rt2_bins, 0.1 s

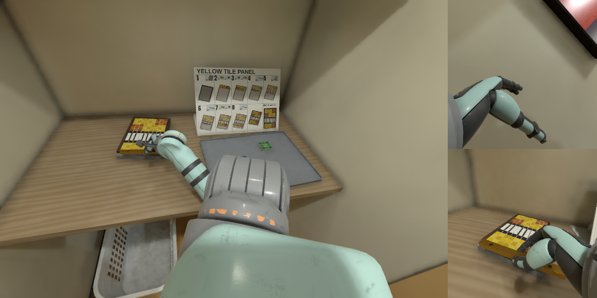R 411 -542 894, 61 13 -78, 30 -95 8, 2, tips 13 29 104, 13 50 105, 6 38 53. L 348 286 990, 79 -59 17, -55 -80 -25, 81, tips 13 10 103, 18 -89 104, 3 -89 105. Base. Head -78 41. Camera 60 -83 1402, 9 -74 -67, -97 -21 10

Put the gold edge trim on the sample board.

0 135 128 127 127 128 127 255 128 128 128 128 128 128 128 128 128 128 128 128 128 128 128 0 128 128 128 128 128 128 128 128 128 128 128 128 128 128
